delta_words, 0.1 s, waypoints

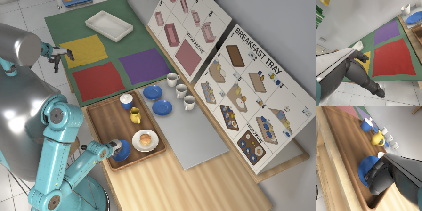R -220 1370 824, 0 100 0, 57 0 82, 0, tips 21 44 80, 17 48 125, 6 44 75. L -504 1191 1262, 0 100 0, -57 0 -82, 96, tips 15 12 123, 21 -106 124, 4 -106 125. Base. Camera 1392, -1 77 64, 100 1 0

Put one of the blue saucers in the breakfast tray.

R left 3 up 1 near 1t500501501i499505501m501500500 L right 0 B500500500
